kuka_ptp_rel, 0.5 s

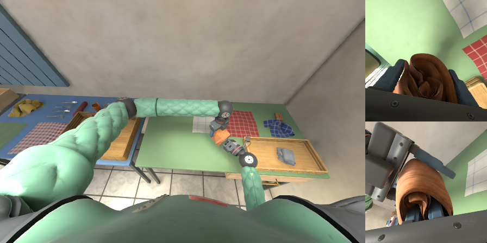R joints -27 7 9 128 -98 39 157, 535 -229 1030, 83 56 -3, 37 -58 -72, 8. L joints 64 9 -90 103 64 -91 128, 556 -217 1011, -2 -2 -100, 56 -83 0, 75. Torso joints 916. Base. Head 0 52. Camera 135 -3 1668, 61 0 -79, 0 -100 0

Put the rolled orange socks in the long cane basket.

R: GRIP(6.5)
L: PTP_REL {A1 -0.06, A2 0.00, A3 0.03, A4 -0.13, A5 0.16, A6 -0.03, A7 -0.13}
L: GRIP(64.6)
